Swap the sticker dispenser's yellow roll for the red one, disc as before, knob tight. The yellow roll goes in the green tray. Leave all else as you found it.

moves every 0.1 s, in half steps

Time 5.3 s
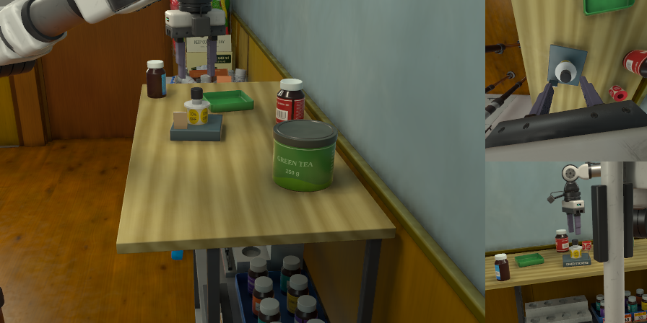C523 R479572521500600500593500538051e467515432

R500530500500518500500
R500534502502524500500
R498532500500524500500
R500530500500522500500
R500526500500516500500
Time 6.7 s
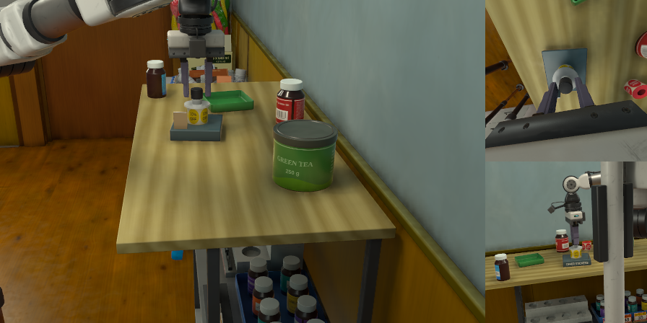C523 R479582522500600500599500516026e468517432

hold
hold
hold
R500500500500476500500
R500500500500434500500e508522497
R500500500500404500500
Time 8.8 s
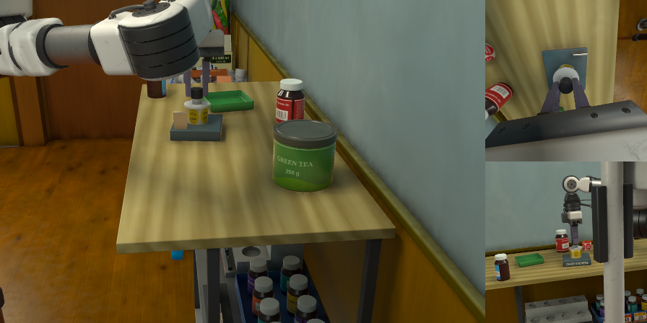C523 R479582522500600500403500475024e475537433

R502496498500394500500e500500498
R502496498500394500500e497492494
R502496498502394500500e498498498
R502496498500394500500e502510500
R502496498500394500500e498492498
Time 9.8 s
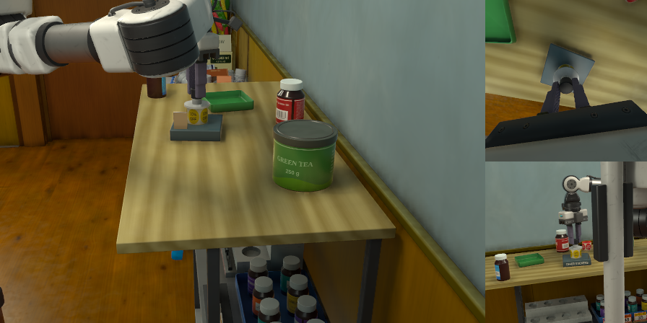C523 R479582522500600499563500422024e475537433

R502494500502394500500e505526503
R500494500502394500500
R500494500502418500500e502518502
R500494500502460500500
hold
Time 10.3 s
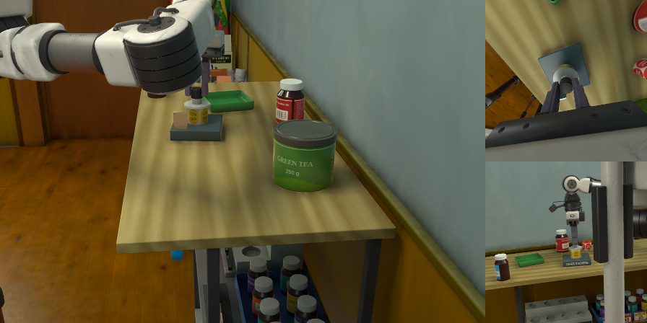C523 R479582521500600500599500488024e476543434

hold
R500500500500500500500
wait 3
R500500500500500500512
hold
hold
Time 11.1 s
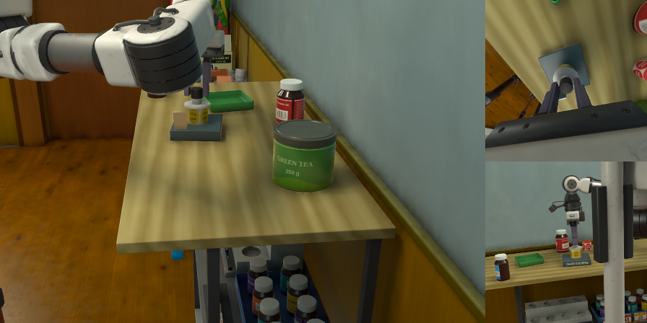C523 R479582521500600500599500489035e476543434

hold
R500500500500504500500
R500498500500536500500
R500496500500578500500e495478495
R500496500500600500500
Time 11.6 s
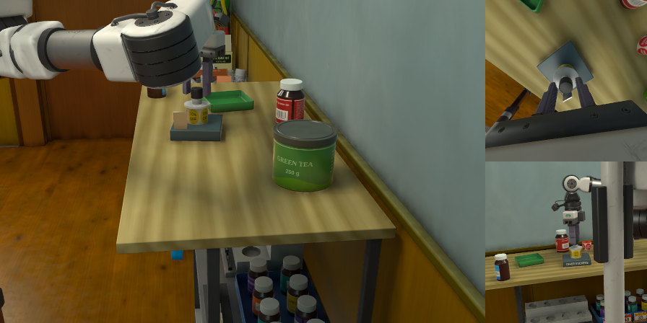C523 R479581522500600500588500452036e475540434

R500498500500606500500e493470493
R500500500500606500500e491464493
R500500500500606500500
R500500500500608500500e491470493
R500500500500608500500e489462494
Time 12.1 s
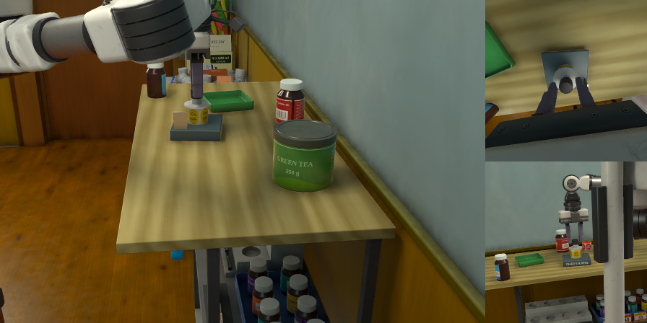C523 R479581521500600500506500400036e473532432

R500500500500606500500
R500500500500606500500e487462498
R500502500500606500500
R500500500500606500500e486460498
R500500500500606502500
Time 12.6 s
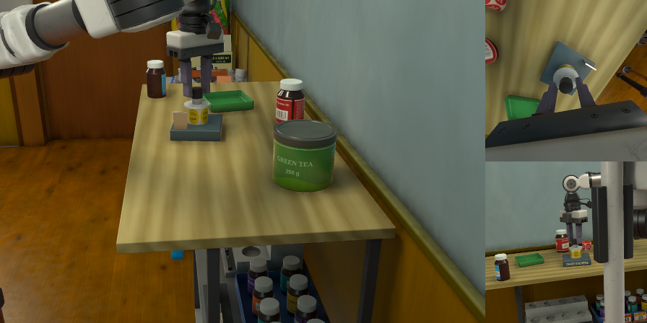C523 R479581521500600500420500441036e470522432

R500500500500606502500e498494498
R500500500500606500500
R500500500500606500500e502508500
R500500500500608500500
R500500500500608500500e502506500
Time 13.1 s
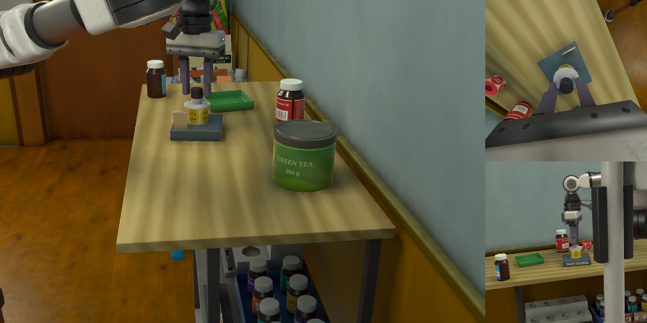C523 R479581521500600500407500536036e469520432

R500500500500606500500
R498500500500606502500e500498500
R500500500500606502500e502506500
R500500500500606500500
R500502500500606500500e500502500
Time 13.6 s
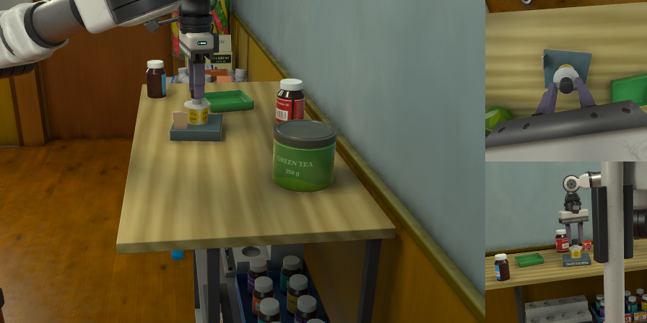C523 R479581521500600500480500598036e469520432

R500500500500606500500
R500500500500606500500e504510499
R500500500500608500500
R500502500500608502500e500500500
R500500500500606502500e502506500
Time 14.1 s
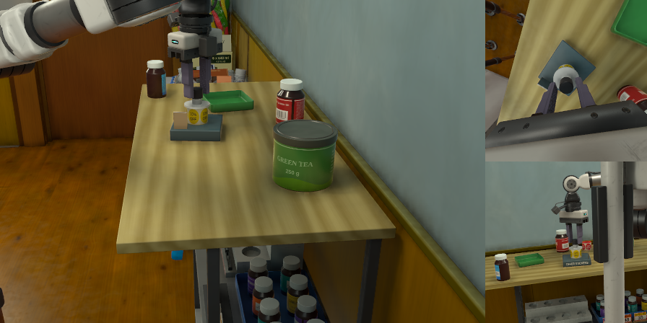C523 R479582521500600500572500569036e469520432

R500500500500606500500
R500500500500604500500
R500500500500570500500
R500500500500528500500
hold
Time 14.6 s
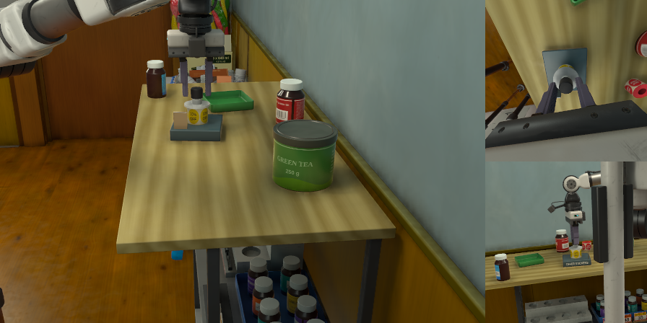C523 R479582522500600500599500514036e468517432

hold
R500500500500500500464
hold
hold
hold
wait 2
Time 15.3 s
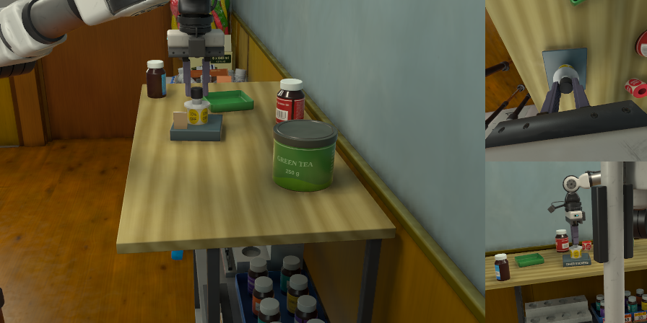C523 R479582522500600500599500514024e468516432

R500500500500496500500
R500500500500464500500
R500500500500422500500e510526498
R500500500500398500500
R500500500500394500500
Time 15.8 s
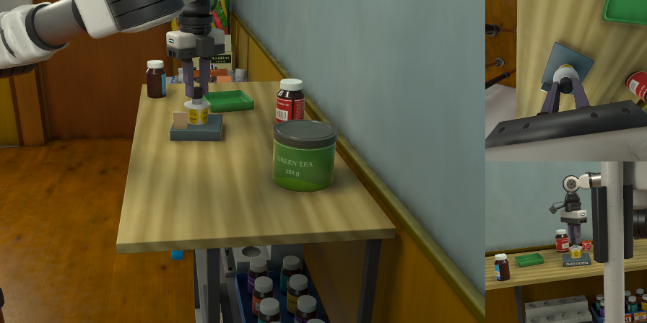C523 R479582522500600500574500567024e470522432

R500500500500394500500e512536498
R498500500500394500500
R498498500500394500500
R498498500502394500500e510538500
R498498498502392500500
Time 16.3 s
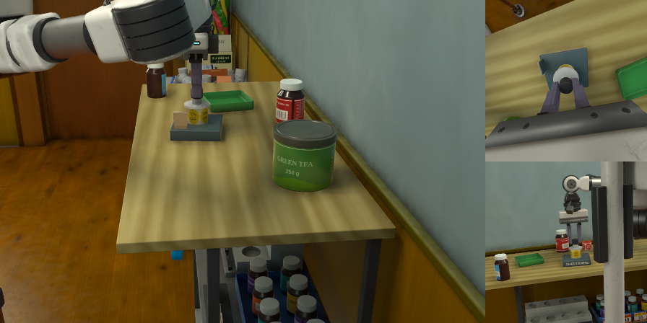C523 R479582522500600500484500599024e473532432

R498498498502392500500e506532501
R498498498502394500500
R498498498500394500500e504518499
R498498498500394500500e498492498
R498498498500394500500e498496498
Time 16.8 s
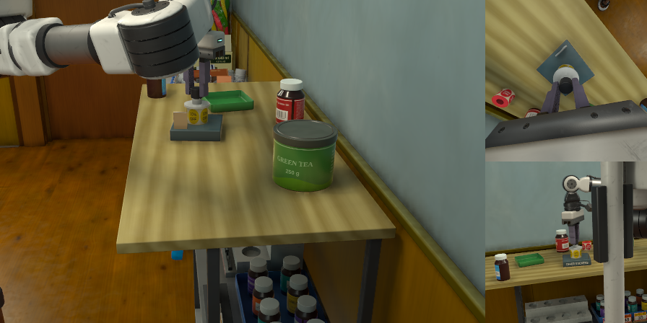C523 R479581522500600500408500539024e475537433

R500498498500392500500e499504496
R500498498500392500500e497492496
R500498498500394500500e500500498
R500496498500394500500e500502498
R500496498500394500500e497490496
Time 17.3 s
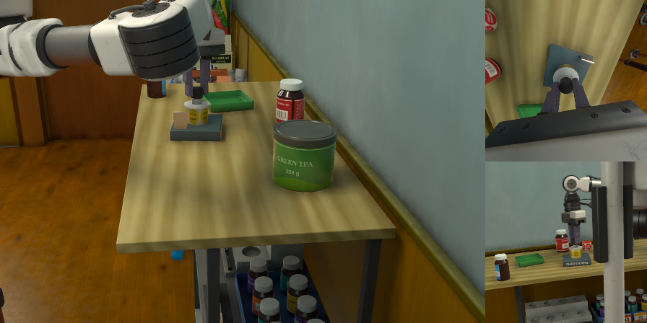C523 R479581522500600500418500443024e475538433

R500496498500394500500e500500498
R500496498500394500500e500502498
R500496498500394500500e495486495
R500496498500394500500
R500496498500394500500e500502500
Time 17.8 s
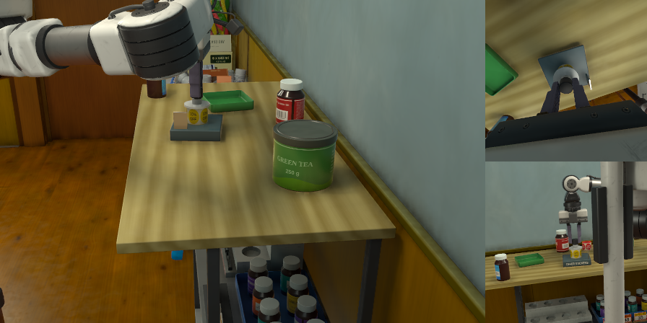C523 R479581522500600500503500400024e475538433

R500496500502392500500e495486495
R500496500502392500500
R500494500500394500500e506522501
R500494500502394500500e504524501
R500494500502394500500
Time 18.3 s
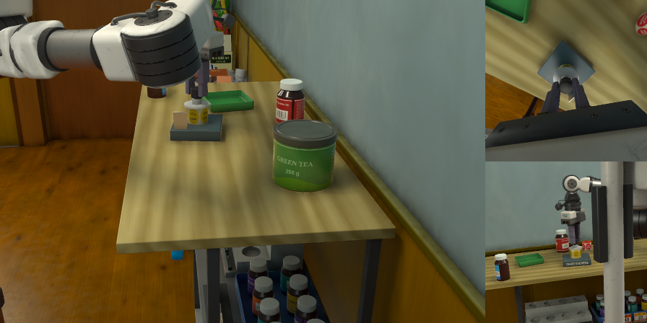C523 R479581522500600500586500449024e475540433

R500494500500396500500e508530509
R500494500500430500500
R500494500500472500500
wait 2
R500500500500500500500
hold
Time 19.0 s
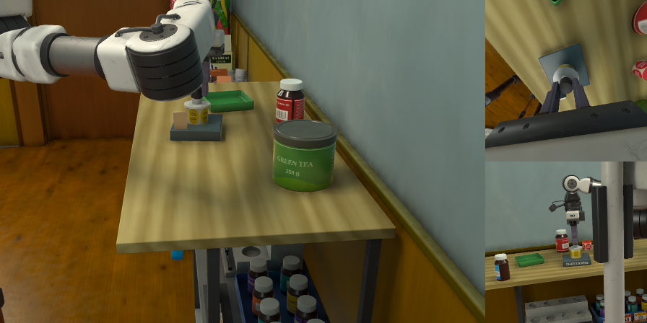C523 R479581522500600500599500489024e476545434

hold
hold
R500500500500500500512
hold
hold
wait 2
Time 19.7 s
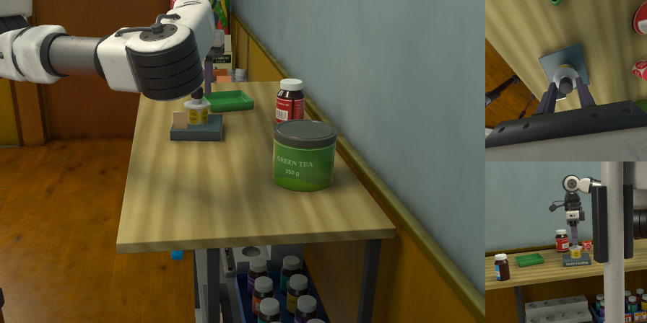C523 R479581522500600500599500489036e476545435

R500498500500528500500e492464491
R500496500500572500500e485436484
R498496498500598500500
R500498500500604502500e491466495
R500500500500606502500
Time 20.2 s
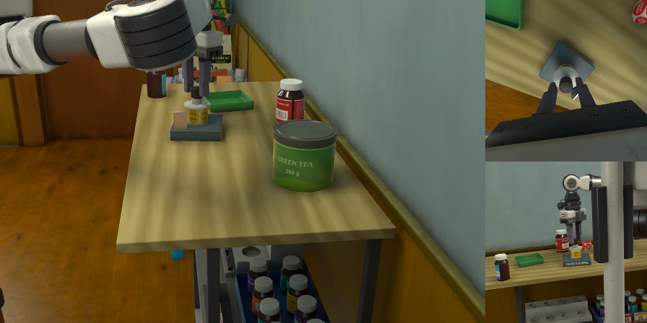C523 R479581521500600500565500424036e474534433

R500500500500608500500e489462496
R500500500500606500500
R500498500500606500500
R500500500500606500500
R500500500500606500500
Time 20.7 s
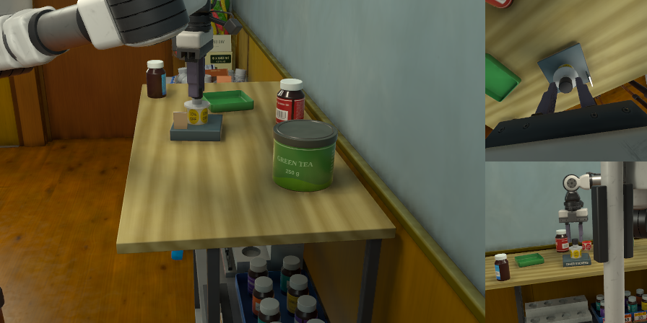C523 R479581521500600500471500404036e471526432

R500500500500606500500e488466500
R500500500500606500500
R500500500500606500500
R500500500500608502500e498494500
R500500500500608502500e504510499
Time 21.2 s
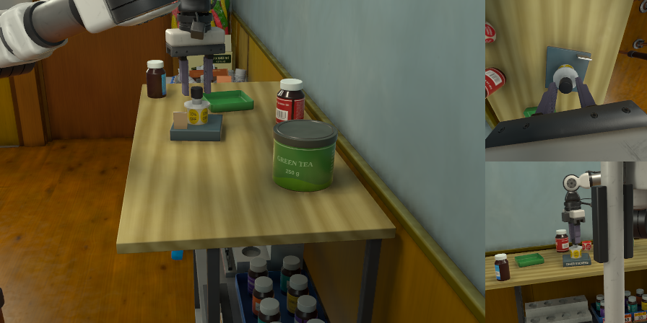C523 R478581521500600500407500463036e469520432

R500500500500606500500
R500502502500606500500e502504502
R500500500500606500500
R500500500500606502500e502506500
R500500500500606502500
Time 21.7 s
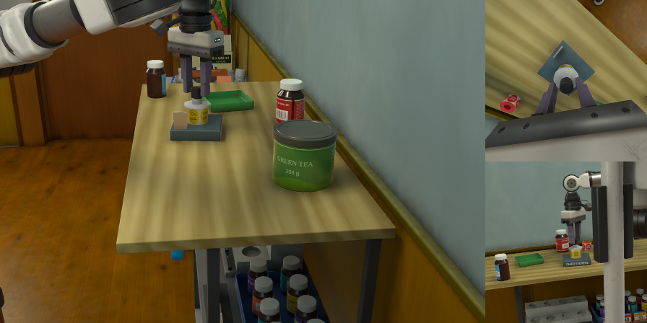C523 R478581522500600500425500566036e469520432

R500502500500606500500e500502502
R500500500498606500500e502504500
R500500500500606502500e502506500
R500500500500608500500e502504498
R500500500500608500500
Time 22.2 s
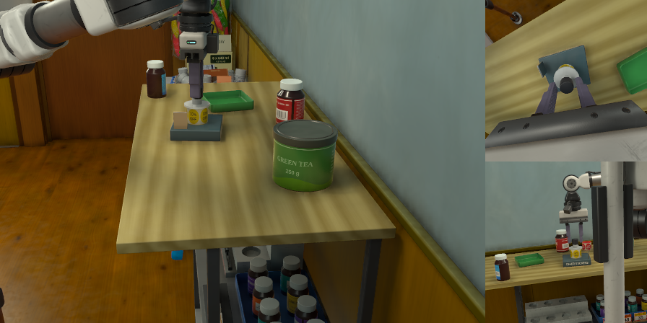C523 R479581521500600500516500599036e469521432

R500500500500606500500e502506500
R500500500500606500500
R500502500500606500500
R500500500500606500500e492480501
R500500500500606500500e498494500
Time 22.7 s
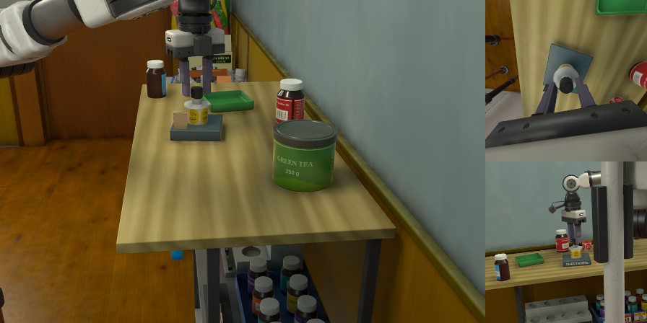C523 R479581522500600500592500540036e468518432

R500500500500578500500
R500500500500536500500
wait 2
R500500500500498500464
hold
R500500500500500500500
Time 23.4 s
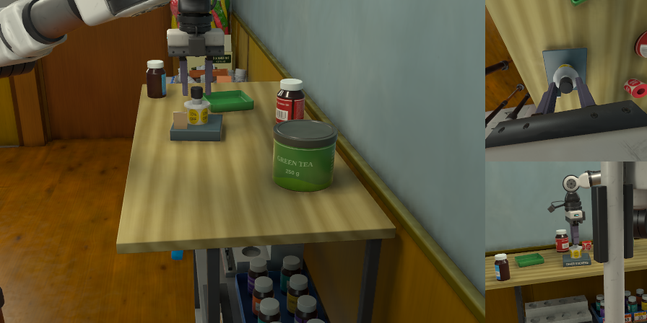C523 R479581522500600500599500515036e468517432

hold
hold
hold
R500500500500490500500
R500500500500452500500
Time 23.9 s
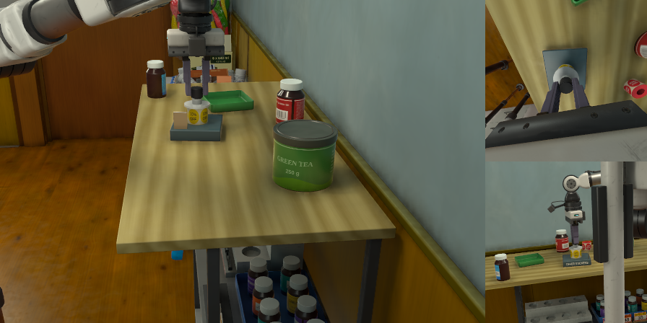C523 R479581522500600500598500518024e468517432

R500500500500412500500
R500500500500396500500e514540498
R500500500500394500500
R500500500500394500500
R498500500500394500500e512538500
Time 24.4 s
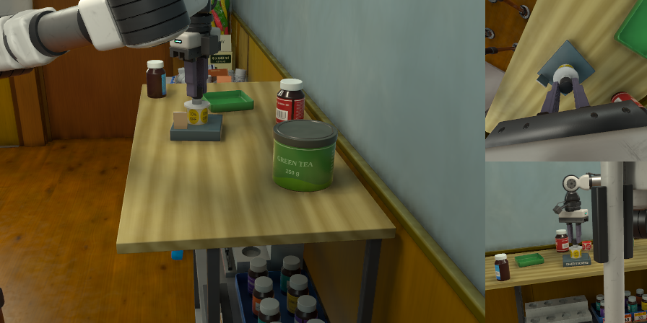C523 R479581522500600500545500589024e472528432

R498500500500394500500
R498500500500392500500e508530501
R498498498502392500500
R498498498502394500500
R498498498500394500500e504518501
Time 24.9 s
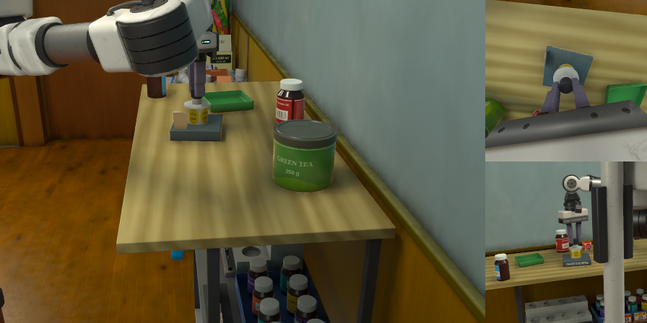C523 R479581522500600500449500586024e475537433

R498498498500394500500e498490500
R498498498500394500500e497494496
R498498498500394500500e500502500
R500498498500392500500e498492498
R500498498500392500500e500500500
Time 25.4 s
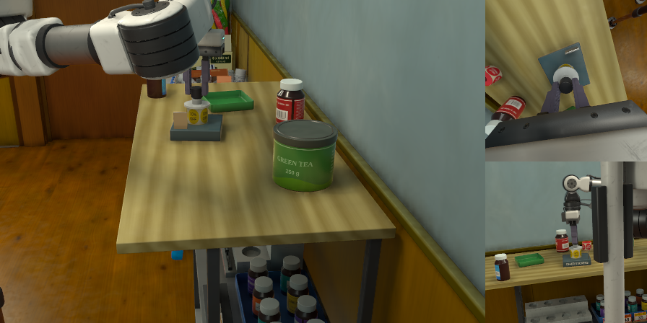C523 R479581522500600500400500503024e474537433

R500498498500394500500e500504500
R500498498500394500500e498492498
R500496498500394500500e500500498
R500496498500394500500e500502500
R500496498500394500500e495486497
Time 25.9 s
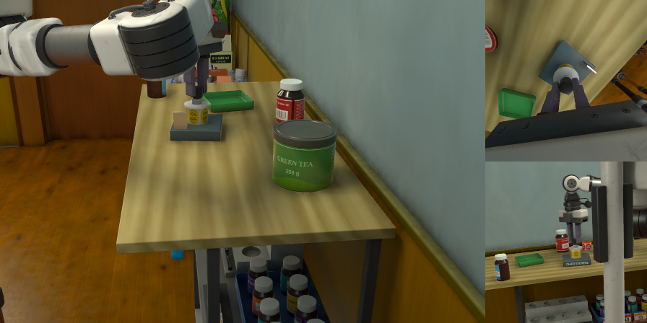C523 R479581522500600500443500418024e475538433

R500496498500394500500
R500496498500394500500e502506502
R500496498500392500500e498488500
R500496500500392500500e500496498
R500496500500394500500e500500498
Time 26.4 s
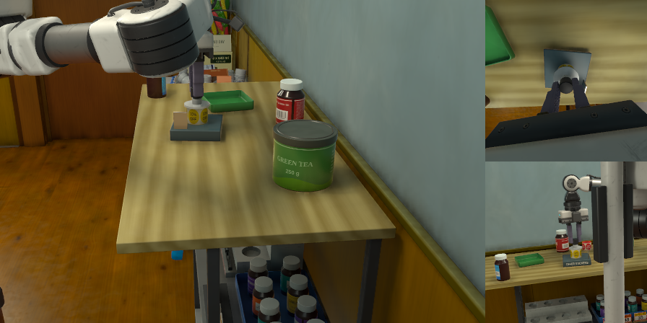C523 R479581522500600500539500408024e475537433

R500496500502394500500e495488495
R500494500502394500500
R500496500502394500500e505520505
R500502500500404500500
R500500500500442500500
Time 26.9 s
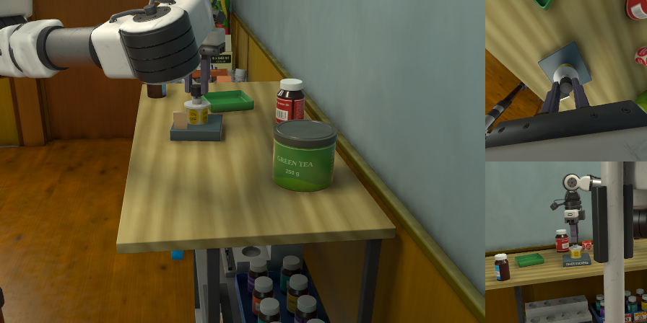C523 R479580522500600500598500480024e475540433

R500500500500480500500
hold
hold
R500478502
R498458511500502500500e505472515
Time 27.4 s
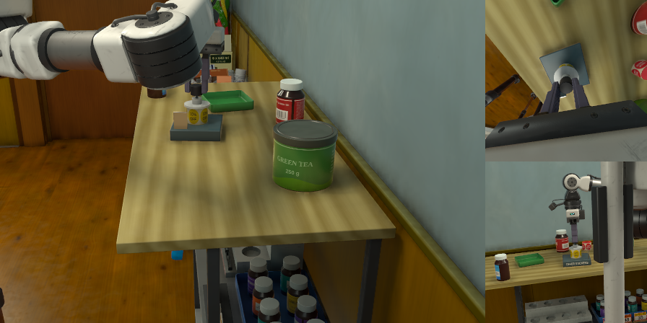C523 R479578522500600500599500489024e475540434

R493464544500506500500e518462544
R491482577500510500500e531468574
R488504593500510500500e535480589
R487524591500512500500e531492586
R490554571500512500500e524514567
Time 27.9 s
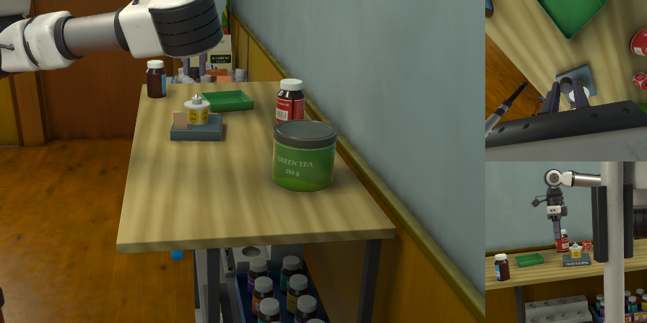C523 R476576541500600500598500481024e483533453

R492578550502512500500e516530546
R497590529502510500500e510538525
R498586513500508500500e507542507
R499566504e504530499
R500544500e502522498
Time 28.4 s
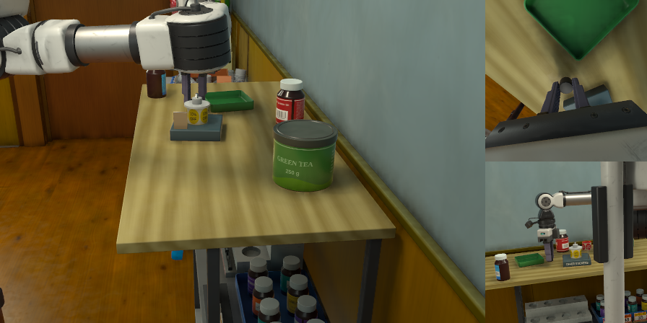C523 R475597548499600500596500473024e486542459

R500520500
hold
R500500500
hold
hold
R500504498
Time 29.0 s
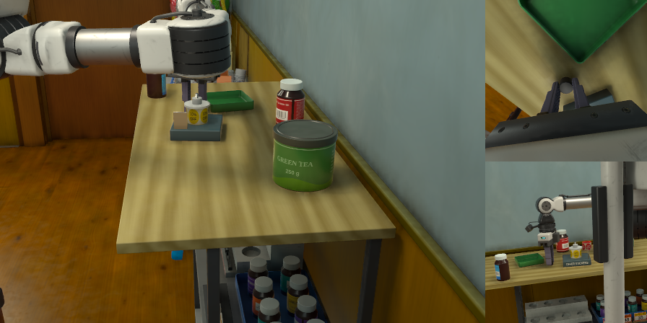C523 R475600548500600500596500473024e486544459

R500510498
R500512500
R500510500
R500500500
hold
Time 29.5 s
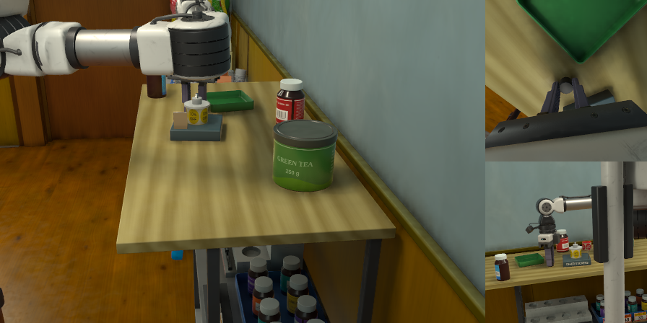C523 R475601548500600500596500473024e486545459

hold
hold
hold
hold
R500500500500500500513
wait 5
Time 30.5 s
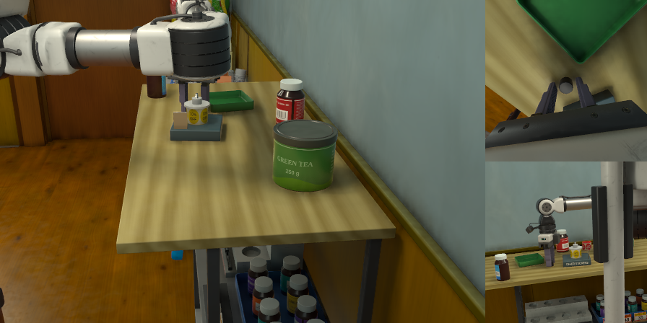C523 R475601548500600500596500473037e486545459

R500490500
R500466500500502500500
R502438498500506498500
R502412489500510500500e493452493
R504404473500512500500e487448474
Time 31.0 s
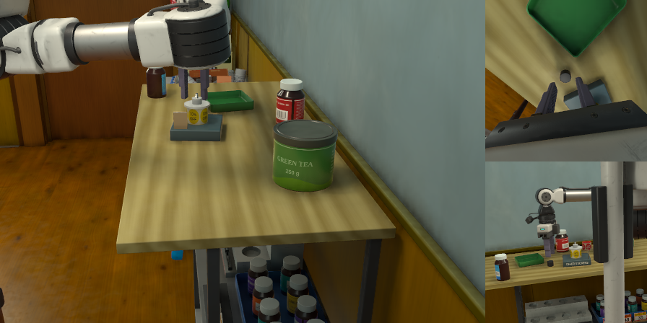C523 R475588547500600500595500469037e485538458

R507416446500512500500e481464448
R511440421500512500500e472480422
R514470404500512500500e464496407
R513496409500510500500e460508409
R507518434500508502500
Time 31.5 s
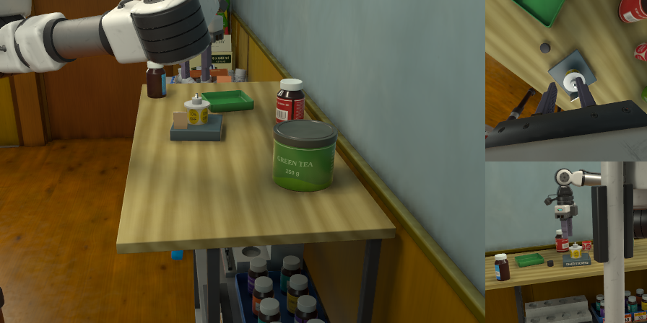C523 R478575529501600500591499459037e477534438

R504524463
R502516486
hold
hold
hold
hold
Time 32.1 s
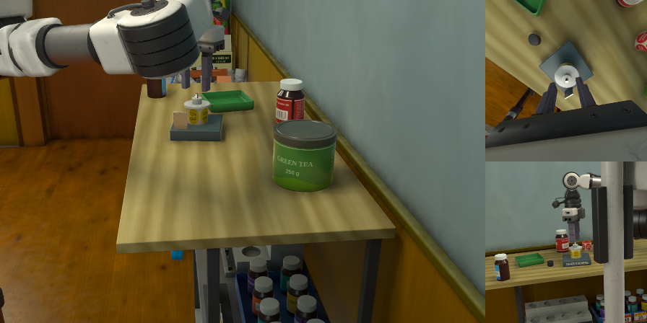C523 R478578522500600500590500457037e475537433

R502514500
R502530500
R502534500
R500528500
R500516500
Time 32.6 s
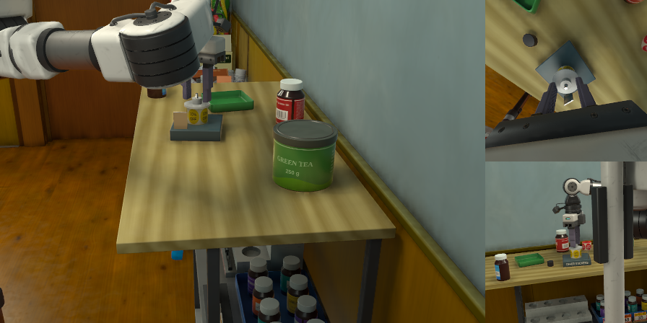C523 R479585522500600500590500457037e475541433

hold
hold
hold
R500500500500500500476
hold
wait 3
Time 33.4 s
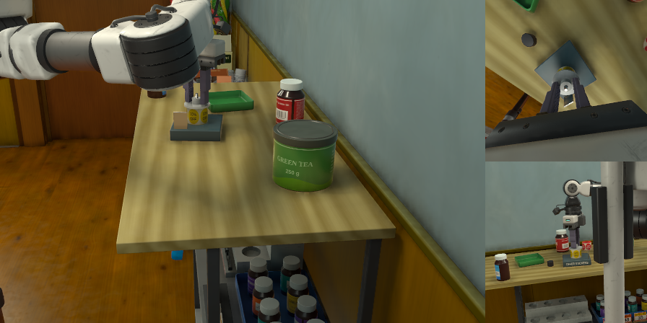C523 R479585522500600500590500457020e475541433

hold
hold
hold
R500488500500500500490
R500468500e498476502
R500450490500502500500
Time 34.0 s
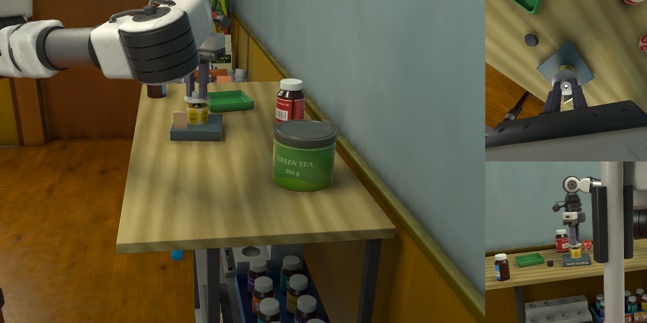C523 R479581521500600500590500457019e475539433

R500442476500506500500
R501454445498510500500
R500478417498514500500e450498431
R500510403500516500500e433516414
R498540407500518500500e431538418
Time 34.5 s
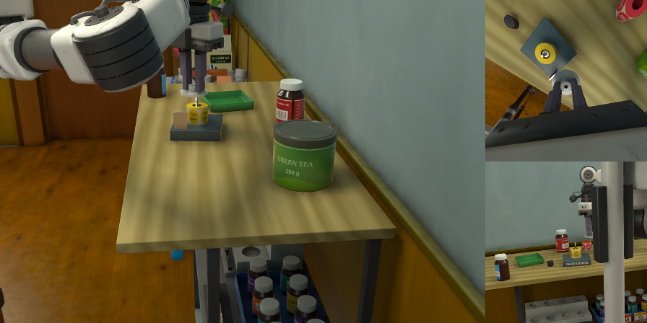C523 R479576503500600501585500447019e464537419

R498568427498518500500e442552435
R500590453498516500500e458552458
R500592476500514500500e474548476
R500578490500508500500
R500556498500504500500
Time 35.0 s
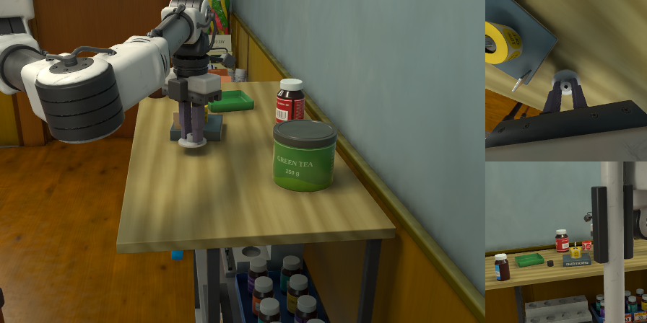C523 R478596493500600500578500437019e453551408

R500536500
R500520500
hold
hold
R500502500500500500538
hold
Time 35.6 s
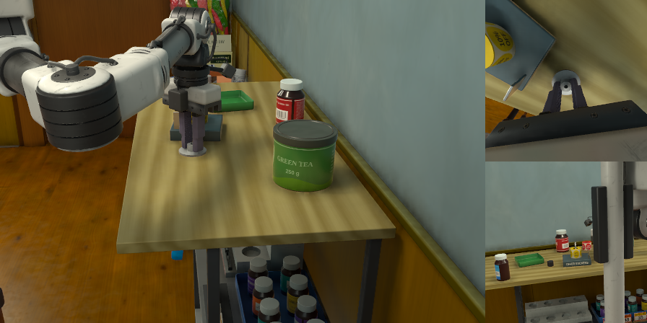C523 R478601493500600500577500436021e453554408

hold
hold
hold
hold
R500498500
R500480500
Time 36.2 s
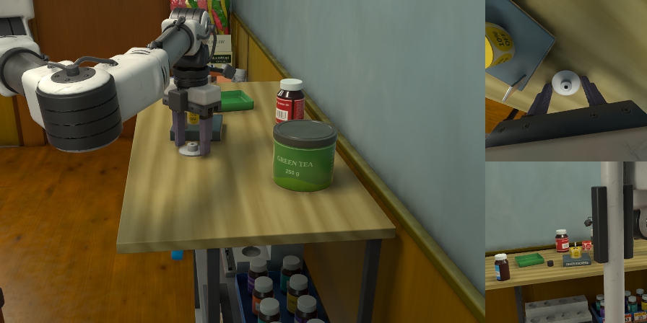C523 R478601493500600500577500436057e453554408

R500458502
R499434506
R500418512
R500416526e524432524
R499424543e526406532
